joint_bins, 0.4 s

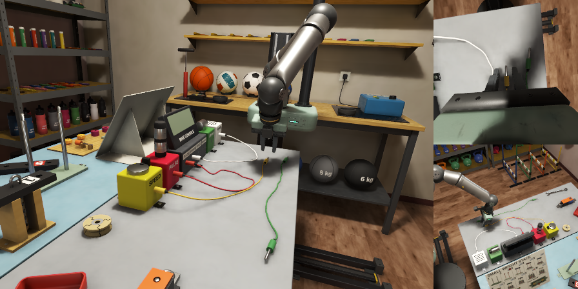R joints -33 54 -41 97 36 69 159, 493 46 51, -40 2 -92, 5 100 0, 28. Torso joints 519. Base. Camera 1398 118 347, -91 -26 -32, -29 95 5

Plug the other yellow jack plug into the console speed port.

137 143 132 108 134 131 134 64 128 128 128 128
